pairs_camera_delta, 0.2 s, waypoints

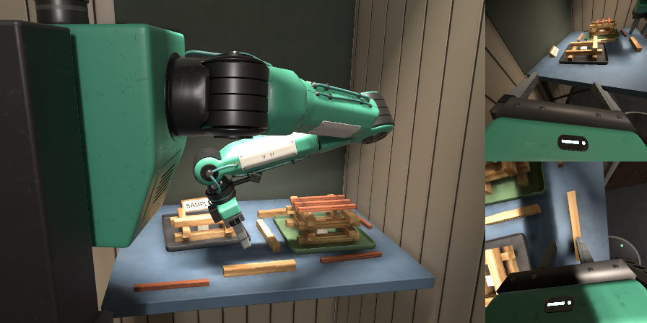R 2 189 972, 38 85 35, 20 30 -93, 40. L -474 127 1095, 83 11 55, 43 51 -75, 110. Base. Camera 510, 0 -97 -25

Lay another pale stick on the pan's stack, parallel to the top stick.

R: position x=+28 y=+34 z=-11 rotation rx=-0.5 ry=+0.5 rz=+0.2 | L: position x=+0 y=+0 z=+0 | base forward=+0 left=+0 turn_left=+0.0
